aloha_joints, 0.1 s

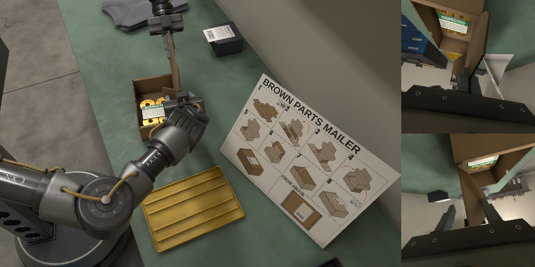R joints 73 30 -81 79 -41 26 52, 602 -40 165, 0 87 -50, -100 0 0, 60. L joints 83 37 -88 81 -48 31 53, 607 119 197, -1 -79 -61, 100 -1 0, 3. Torso joints 815. Base. Camera 520 -661 899, 13 54 -83, 97 -23 0
[1.445, 0.637, -1.533, 1.410, -0.833, 0.537, 0.927, 0.02, 1.266, 0.524, -1.420, 1.379, -0.723, 0.459, 0.913, 0.54, 0.815, 0.000, 0.000, 0.000]

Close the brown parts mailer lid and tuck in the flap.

[1.441, 0.640, -1.529, 1.418, -0.828, 0.526, 0.932, 0.00, 1.267, 0.501, -1.420, 1.363, -0.722, 0.453, 0.916, 0.18, 0.815, 0.000, 0.000, 0.000]
